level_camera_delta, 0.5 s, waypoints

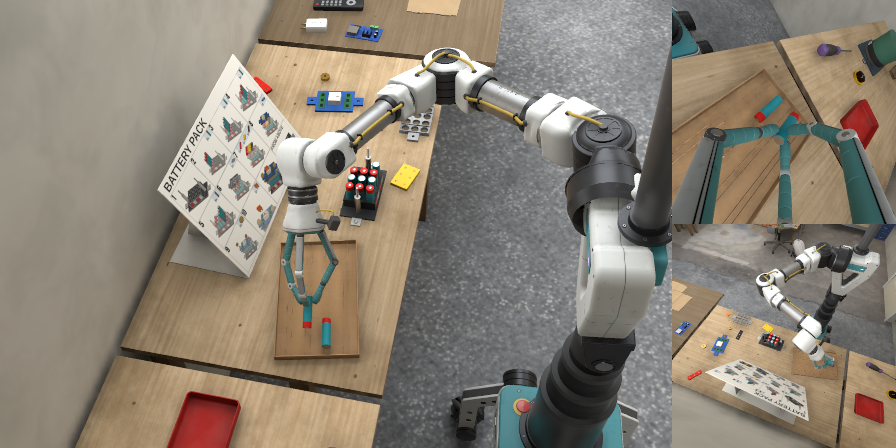R -135 1298 814, -1 77 -64, -94 -23 -26, 15, tips 0 -15 199, 11 6 198, -12 9 199. Base. Camera 2176, -5 79 61, 100 6 0

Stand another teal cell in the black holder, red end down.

R530427613501580437485t500505499i499500500m506489496 B500500500
